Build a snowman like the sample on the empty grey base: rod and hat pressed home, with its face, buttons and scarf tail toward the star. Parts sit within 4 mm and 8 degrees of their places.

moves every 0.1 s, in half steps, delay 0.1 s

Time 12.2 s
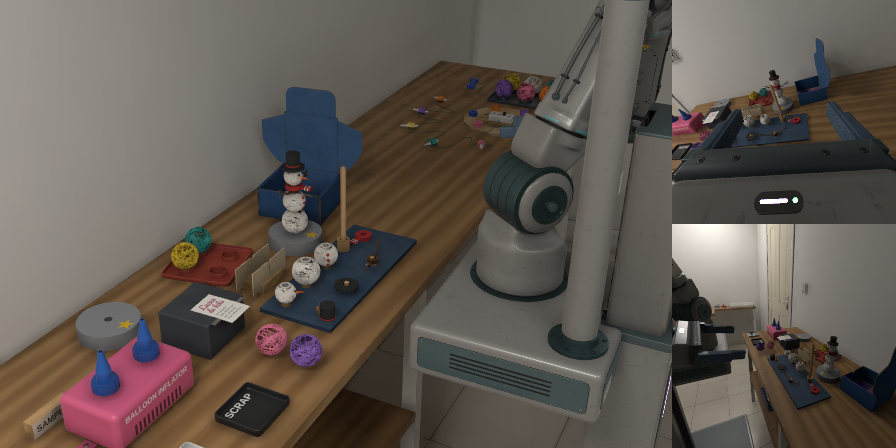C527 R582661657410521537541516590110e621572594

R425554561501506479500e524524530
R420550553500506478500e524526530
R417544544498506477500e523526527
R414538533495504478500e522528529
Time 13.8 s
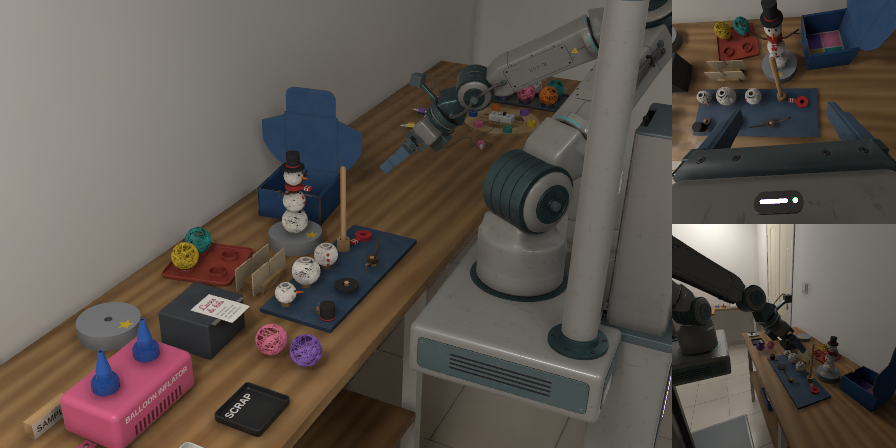C527 R529679661439575526540501592110e638596616

R496490469496492488500e508518510
R497492475497494491500e506516509
R499494483497496493500e503510507
R499496490e502506504
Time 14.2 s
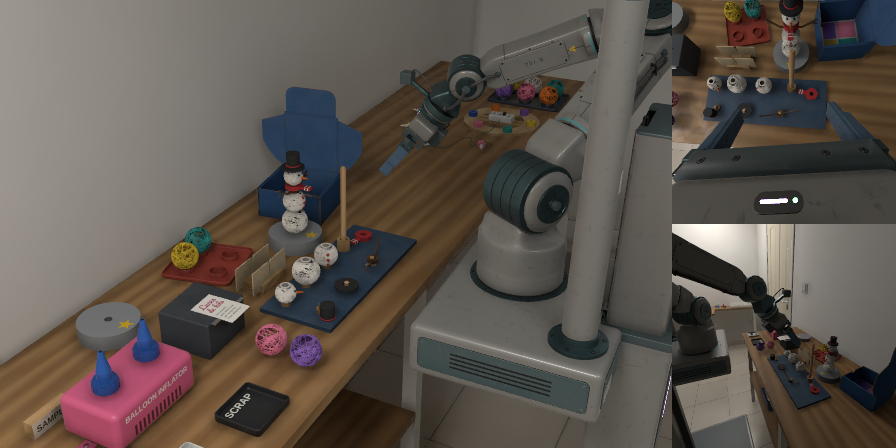C527 R528676654445581520534500594110e639600618

Re501504503
R500500500500498500500
hold
hold
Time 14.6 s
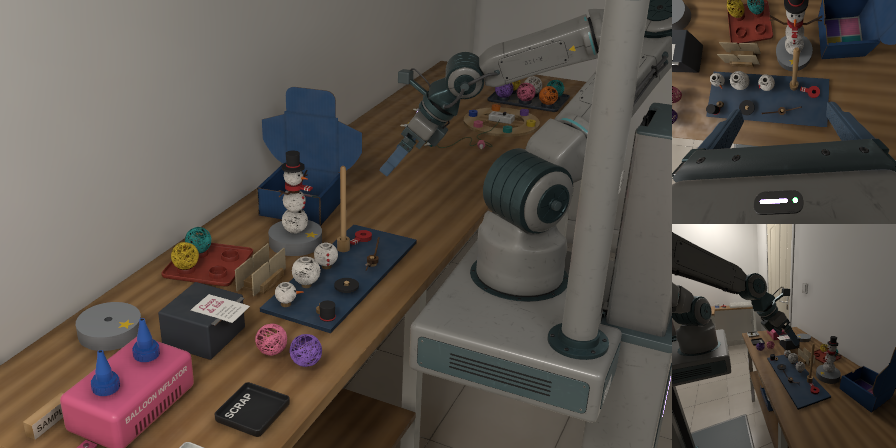C527 R528676653446582519533500594110e640601618

R485502509498506496460
R470508521497514491460
R453512532494520487460
R443514540494524484460
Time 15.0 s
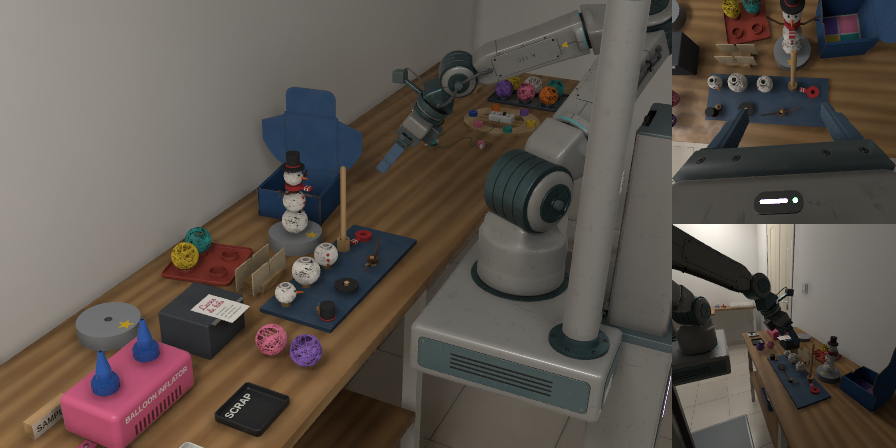C527 R525677655449584520537500593080e634597621

R438514544492526483500
R436514544492526483500
R440514542491526485500
R444514538490524486500
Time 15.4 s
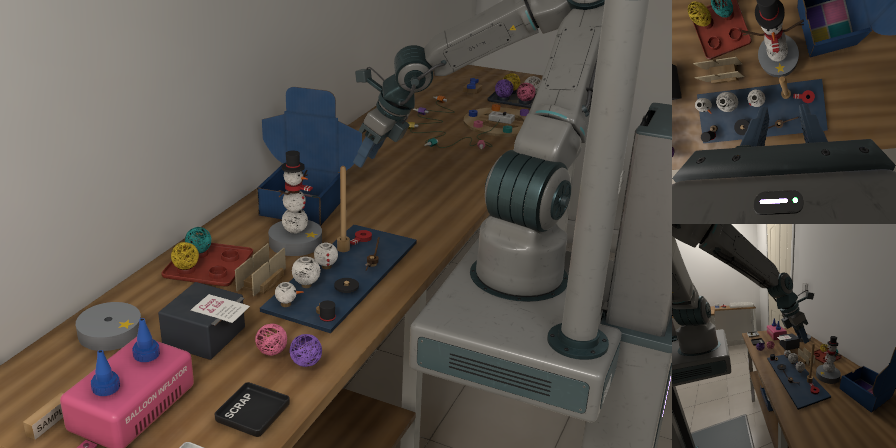C527 R512680664464590523554500584040e610588631

R455510528492520490500
R468506520495514492500
R486502510
hold
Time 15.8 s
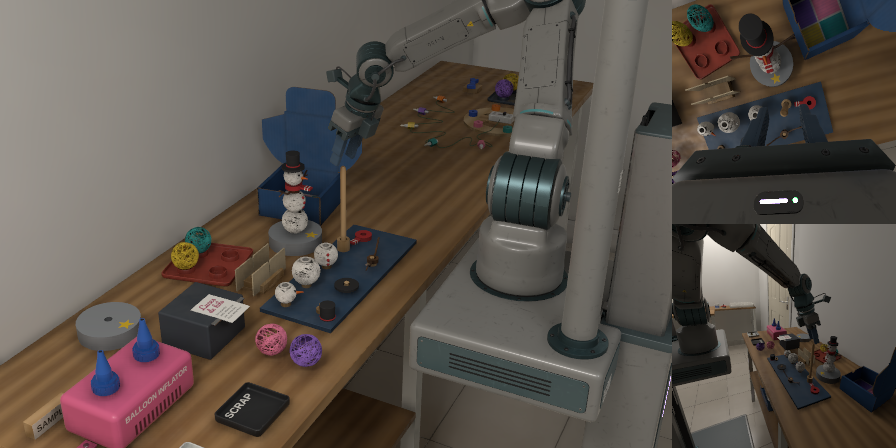C527 R503682670475594522565500576040e595590638

R502500501500500500500
hold
R498502499
R498516499498500499500
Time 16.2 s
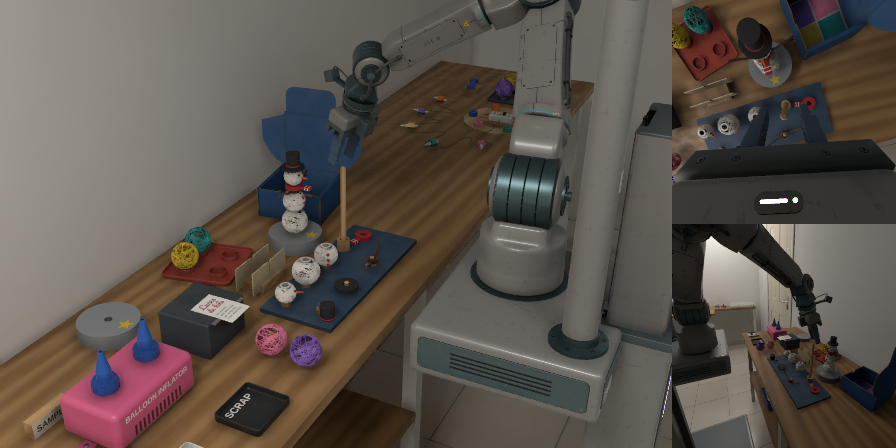C527 R502683671476595522566500575040e594590639

R498534499e494518517
R499546502
R500550500
R501542498
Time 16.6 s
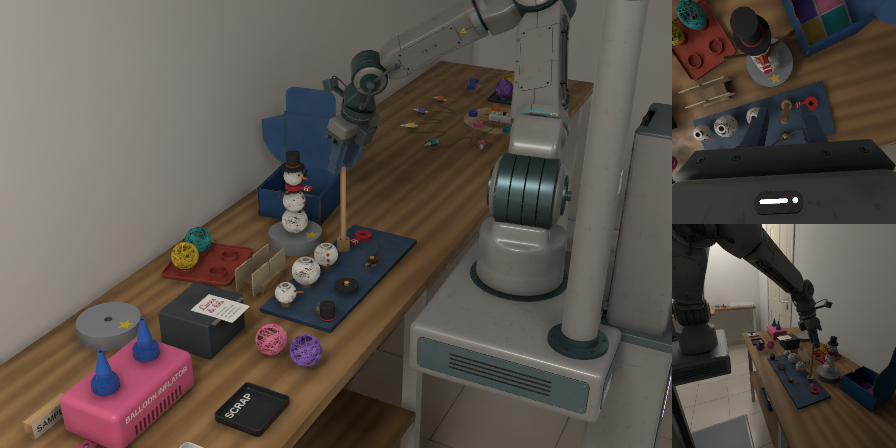C527 R502689671476595521566500575040e592593642

R499530497
R500516500
hold
hold
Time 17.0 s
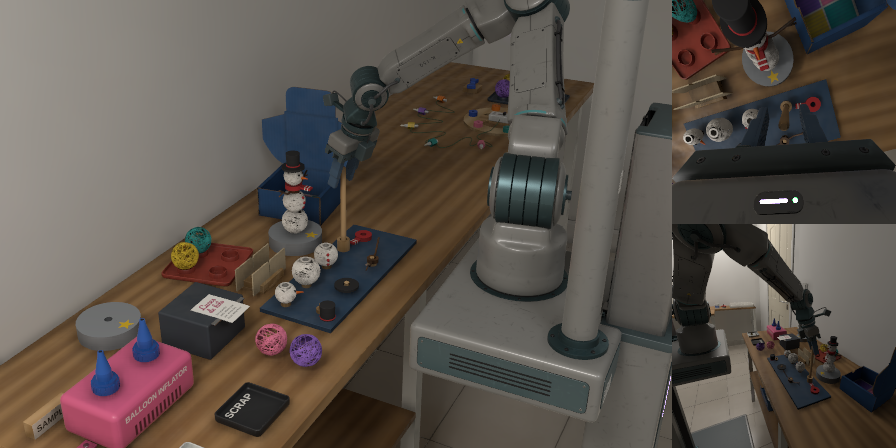C527 R502696671476595521566500575040e590595644

R500498500500500500460
hold
hold
hold
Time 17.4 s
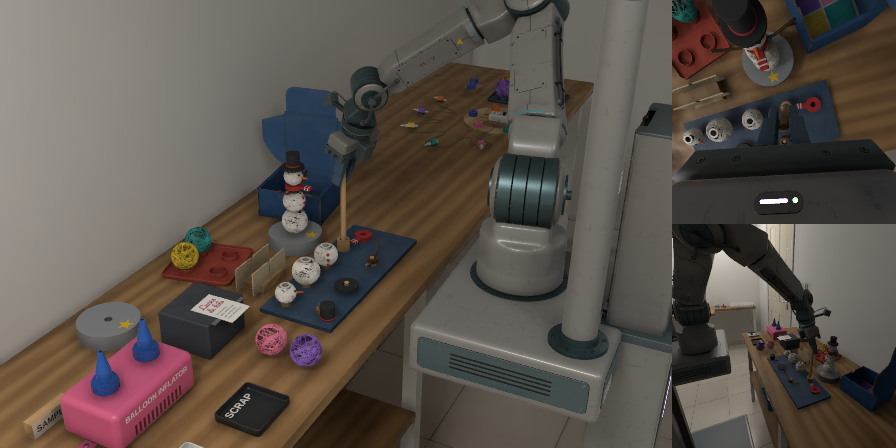C527 R502695671476595521566500575011e590595644

hold
hold
R500474500
R500446500
R499418497e522474474
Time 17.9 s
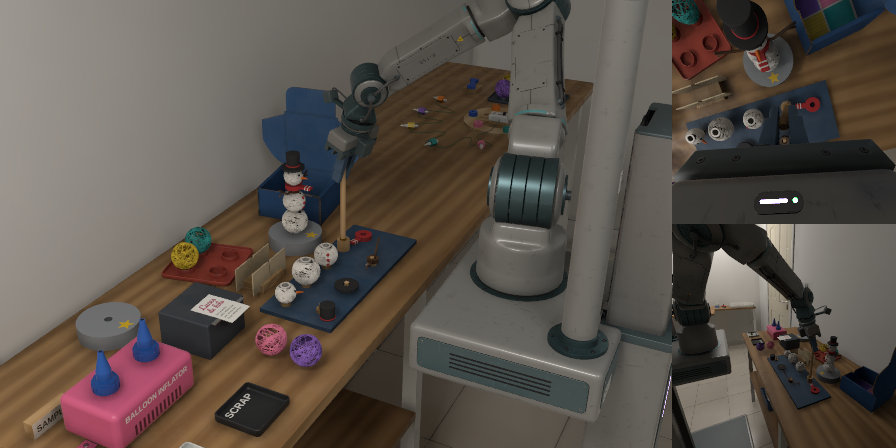C527 R502692671476595521566500575011e591594643

R498402496e524472470
R493392496e518470469
R485392490500498500500
R473396483500496500500
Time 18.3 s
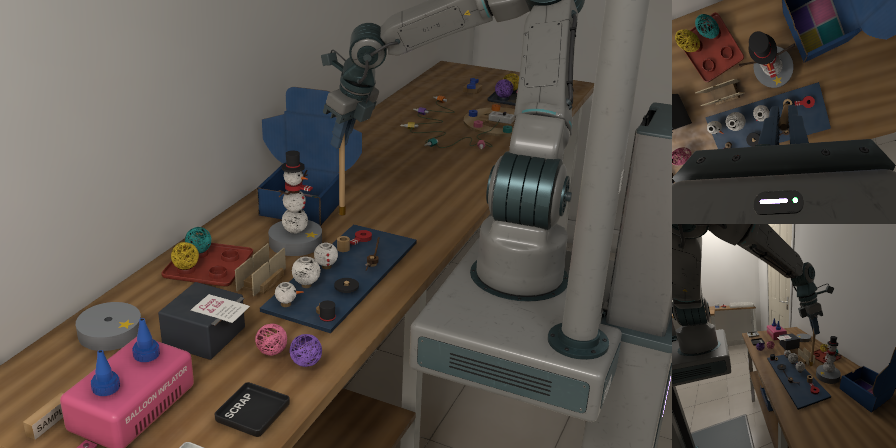C527 R501671670476595521566500575011e595588637

R464404474500496500500
R447420464500494500500
R432438451500492500500
R418468442500492500500
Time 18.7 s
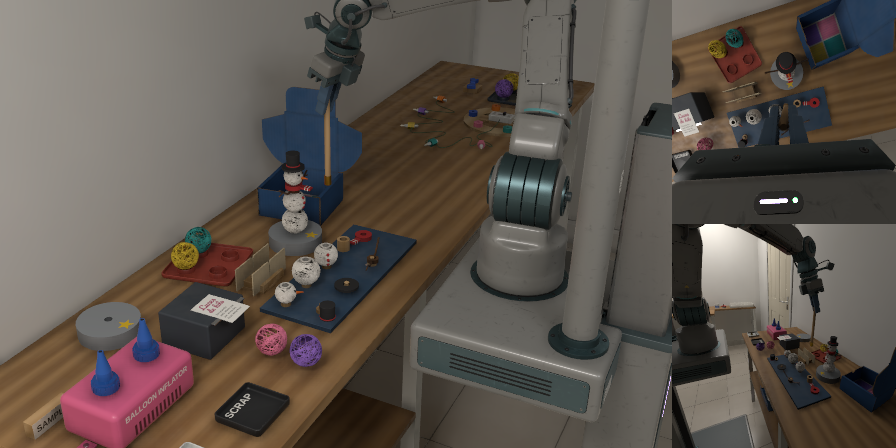C527 R492652663475595520563500578011e592582632

R413496439500490500500
R410518440500490500500
R412530441500490500500e421514516
R415534440500490500500
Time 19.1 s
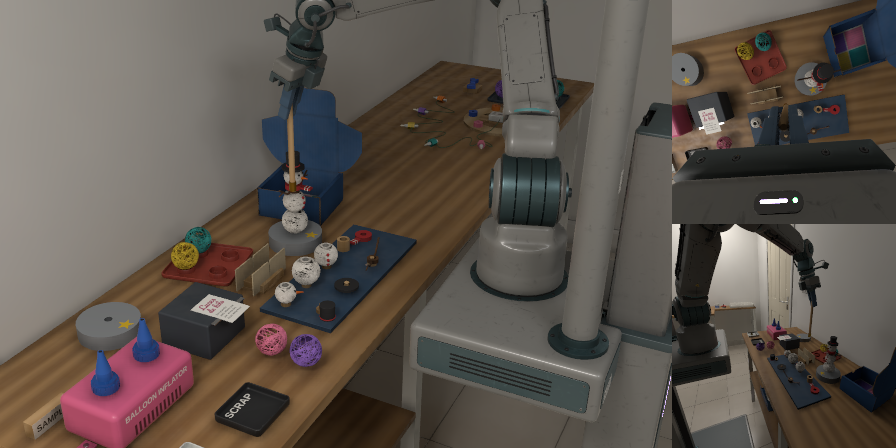C527 R473652651475595518557500582011e577581632

R416534438500490500500
R416532438499492502500
R413534439499490502500
R415534440500490500500
